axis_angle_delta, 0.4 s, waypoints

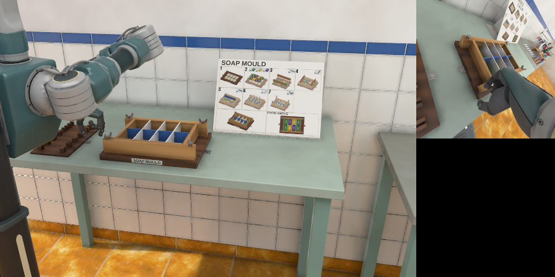R 354 66 92, 0 1 -100, 80 -61 -1, 20, tips 15 22 124, 15 72 126, 6 43 74, -10 40 66, -21 39 59. Base. Camera -636 -881 669, 81 41 -42, 45 -89 -1

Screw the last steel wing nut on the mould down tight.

position: 1.1 -4.4 0.0; rotation: 0.91 0.39 0.16 0.2; thumb: 0.0 0.0 0.0; index: 0.0 -0.1 0.0; middle: 0.0 0.1 0.0; ring: 0.0 0.0 0.0; little: 0.0 0.0 0.0
base: 0.0 0.0 0.0
